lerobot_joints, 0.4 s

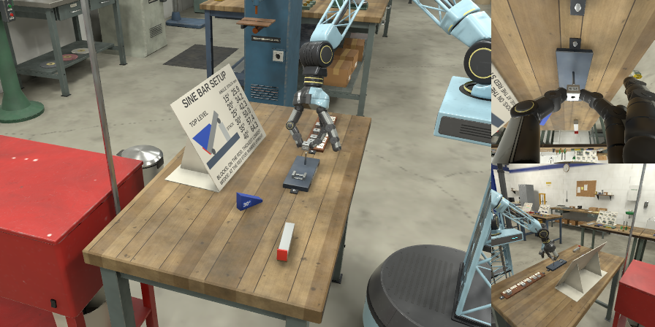R joints 28 55 63 122 -51 32 -124, 540 300 99, -9 38 -92, -99 -16 3, 17, tips 0 -21 175, 30 98 175, 0 19 178, -30 98 175. Torso joints 578. Camera 106 1590 782, 39 -78 -49, -89 -46 1
{"j1.pos": 27.5, "j2.pos": 55.2, "j3.pos": 62.9, "j4.pos": 122.1, "j5.pos": -50.6, "j6.pos": 32.0, "j7.pos": -123.9, "grip.pos": 11, "thumb_x.pos": 0.0, "thumb_y.pos": -21.4, "thumb_z.pos": 175.3, "index_x.pos": 30.3, "index_y.pos": 98.3, "index_z.pos": 175.5, "middle_x.pos": 0.0, "middle_y.pos": 18.9, "middle_z.pos": 177.6, "ring_x.pos": -30.3, "ring_y.pos": 98.3, "ring_z.pos": 175.5, "t1.pos": 578.4}

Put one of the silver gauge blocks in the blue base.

{"j1.pos": 27.1, "j2.pos": 55.8, "j3.pos": 61.7, "j4.pos": 122.4, "j5.pos": -51.4, "j6.pos": 30.2, "j7.pos": -123.3, "grip.pos": 2, "thumb_x.pos": 0.0, "thumb_y.pos": 3.7, "thumb_z.pos": 164.6, "index_x.pos": 30.3, "index_y.pos": 98.2, "index_z.pos": 175.6, "middle_x.pos": 0.0, "middle_y.pos": -17.3, "middle_z.pos": 158.5, "ring_x.pos": -30.3, "ring_y.pos": 98.2, "ring_z.pos": 175.6, "t1.pos": 578.4}
